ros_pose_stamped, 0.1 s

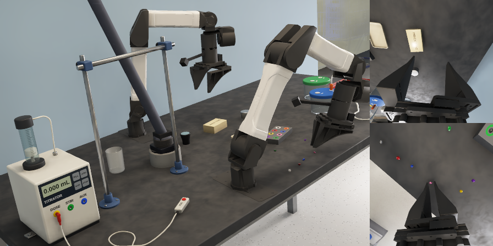R 349 -300 31, -27 14 -95, 45 89 0, 14. L 286 164 150, -4 1 -100, -3 100 1, 75. Camera -646 -1149 573, 51 80 -32, 82 -57 -11
right_pose: {position: {x: 0.3493, y: -0.3002, z: 0.0315}, orientation: {x: -0.227, y: -0.961, z: -0.037, w: 0.151}}
right_gripper: {position: 0.0138}
left_pose: {position: {x: 0.2856, y: 0.1641, z: 0.1497}, orientation: {x: 0.013, y: -1.000, z: -0.004, w: 0.018}}
left_gripper: {position: 0.0750}

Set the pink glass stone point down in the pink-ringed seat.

right_pose: {position: {x: 0.3470, y: -0.3036, z: 0.0262}, orientation: {x: -0.227, y: -0.961, z: -0.038, w: 0.154}}
right_gripper: {position: 0.0136}
left_pose: {position: {x: 0.2856, y: 0.1640, z: 0.1497}, orientation: {x: 0.013, y: -1.000, z: -0.005, w: 0.018}}
